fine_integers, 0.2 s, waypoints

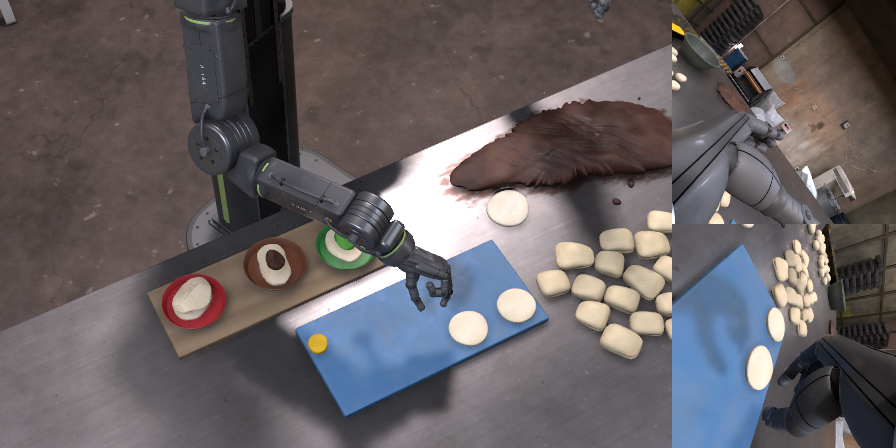R 592 -269 84, 41 -32 -85, 61 79 0, 15, tips 13 21 104, 13 59 105, 5 37 62, -8 33 56, -18 33 50. L 515 166 424, 25 -96 10, -96 -24 10, 81, tips 13 10 103, 18 -89 104, 3 -89 105, -11 -90 102, -24 -88 86. Camera 1119 -1091 1693, -38 43 -82, 75 66 -1
59197,-26896,8431,8413,24734,-2391,1461,1289,2063,10424,1320,5860,10529,541,3709,6203,-798,3340,5585,-1813,3302,5004,51489,16572,42424,13454,-9332,13737,8060,1262,1028,10332,1775,-8898,10427,332,-8947,10526,-1057,-9014,10208,-2365,-8786,8575

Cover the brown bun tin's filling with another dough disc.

63479,-23855,7045,7417,24901,-2058,1467,1298,2050,10426,1315,5869,10527,539,3705,6207,-800,3333,5586,-1803,3302,5009,51490,16574,42431,13437,-9344,13745,8060,1262,1028,10332,1775,-8898,10428,332,-8947,10526,-1057,-9014,10208,-2365,-8785,8575
